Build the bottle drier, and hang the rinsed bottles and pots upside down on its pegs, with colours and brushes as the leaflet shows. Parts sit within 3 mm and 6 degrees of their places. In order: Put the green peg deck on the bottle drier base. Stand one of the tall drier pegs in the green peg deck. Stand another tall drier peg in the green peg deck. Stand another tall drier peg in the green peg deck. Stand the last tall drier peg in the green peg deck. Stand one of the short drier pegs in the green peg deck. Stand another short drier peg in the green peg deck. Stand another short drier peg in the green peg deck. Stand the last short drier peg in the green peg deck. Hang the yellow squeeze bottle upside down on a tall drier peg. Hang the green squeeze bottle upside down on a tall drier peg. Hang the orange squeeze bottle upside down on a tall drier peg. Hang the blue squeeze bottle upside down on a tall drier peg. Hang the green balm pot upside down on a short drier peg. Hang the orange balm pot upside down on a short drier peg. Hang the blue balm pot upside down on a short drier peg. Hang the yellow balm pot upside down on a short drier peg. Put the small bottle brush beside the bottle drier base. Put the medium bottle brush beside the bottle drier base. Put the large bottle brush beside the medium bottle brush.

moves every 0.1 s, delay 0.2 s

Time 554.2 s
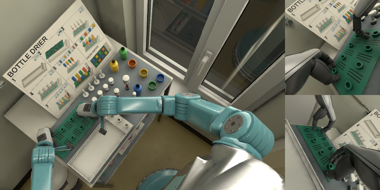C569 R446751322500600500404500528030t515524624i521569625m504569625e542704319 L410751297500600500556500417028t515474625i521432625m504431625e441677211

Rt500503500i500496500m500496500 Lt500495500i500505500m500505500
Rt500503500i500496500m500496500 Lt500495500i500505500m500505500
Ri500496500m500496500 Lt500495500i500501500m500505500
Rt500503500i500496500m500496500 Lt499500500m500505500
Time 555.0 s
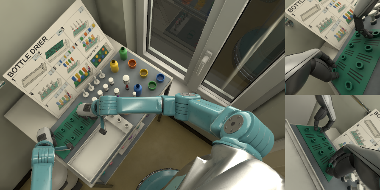C569 R446751322500600500404500528012t516532624i521560625m504559625e542704319 L410751297500600500556500417012t515467625i521440625m504441625e441677211

Rt500504499i500497499m500500499 Lm500502499
Rt500507499i500495499m500499499 Lt501493498
Rt500505499
R500496500t500503499i500497499 L500496500
R500490500t501504499 L500490500
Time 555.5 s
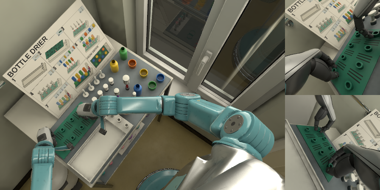C569 R446751322500600500404500528011t515533624i521559625m504558625e542704319 L410751297500600500556500417010t515466625i522441626m504441625e441677211

R502480500t501505498i499496498 L501480499
R504471498i499496499 L504471497e486484488
R513474491t500506498m500497499 L512473490
R525486482t500507498i500495498 L524486481
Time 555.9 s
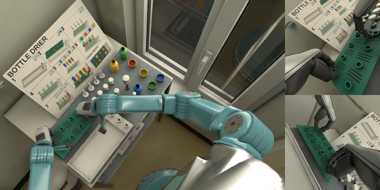C569 R447743322500600500404500528011t515533624i521559625m504558625e542703321 L411743297500600500556500417010t515465625i522440626m504441625e438673208

R533497476t501508498i500494498 L533496476t501492498i499506498m500503499
R536499474 L536499474i499507498
R536500474 L536500473t501491497
R536501474i499494498 L537501473e497505476
